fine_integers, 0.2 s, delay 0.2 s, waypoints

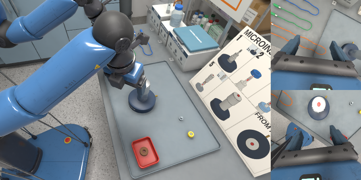R 515 24 177, 11 21 -97, 89 -45 0, 83. L 468 297 167, 44 27 -86, 52 -85 0, 94. Camera 521 -291 564, 4 62 -79, 100 -1 4
51477,2434,17656,-25581,-15688,-3177,8321,46761,29710,16678,-27876,-7883,-7705,9395

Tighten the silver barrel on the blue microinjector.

46901,-2745,17476,-25856,-12637,-6045,9222,46810,29767,16660,-27879,-7923,-7595,9395
